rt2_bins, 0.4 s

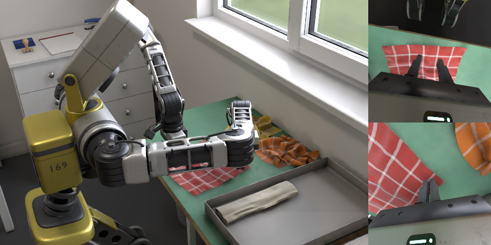R 498 -77 14, 0 0 -100, 91 -42 0, 5. L 296 3 56, 0 0 -100, 5 100 0, 39. Base. Camera -143 -1078 875, 35 79 -50, 90 -43 -5

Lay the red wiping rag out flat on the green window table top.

0 133 125 128 128 130 128 202 128 116 125 128 128 165 165 128 128 128
